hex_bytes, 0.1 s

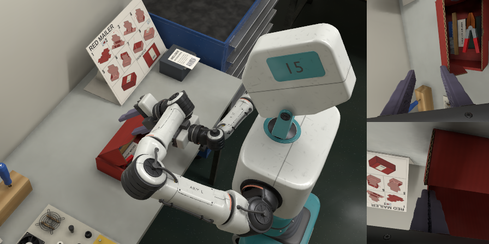R -38 1375 1109, -87 21 45, -46 1 -89, 2. L -102 1209 956, -59 74 31, 67 67 -33, 50. Base. Camera 1477, 4 78 63, 100 -6 0

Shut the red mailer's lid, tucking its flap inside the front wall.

800800800800800800FFF80288183A8008008009BB800800800
